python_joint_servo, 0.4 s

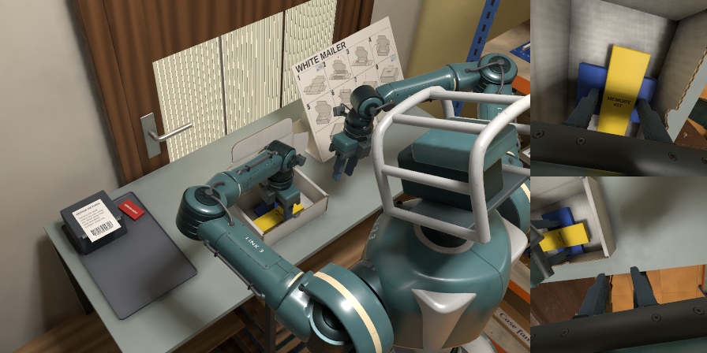R joints 119 50 -111 119 -68 72 -115, 385 -148 137, 0 20 -98, -1 -98 -20, 35. L joints 100 13 -109 91 100 -72 -17, 449 6 31, 0 -1 -100, -100 2 0, 57. Torso joints 394. Base. Camera -204 578 1059, 54 -44 -72, -62 -78 1
right.servo_j([2.071, 0.864, -1.945, 2.083, -1.192, 1.249, -2.015])
right.gripper.move(0.035)
left.servo_j([1.740, 0.228, -1.910, 1.582, 1.744, -1.260, -0.292])
left.gripper.move(0.057)
torso.move(0.394)
base.move(0.000, 0.000, 0.000)

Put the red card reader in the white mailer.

right.servo_j([2.072, 0.864, -1.945, 2.083, -1.191, 1.250, -2.014])
left.servo_j([1.811, 0.264, -1.868, 1.618, 1.801, -1.319, -0.294])
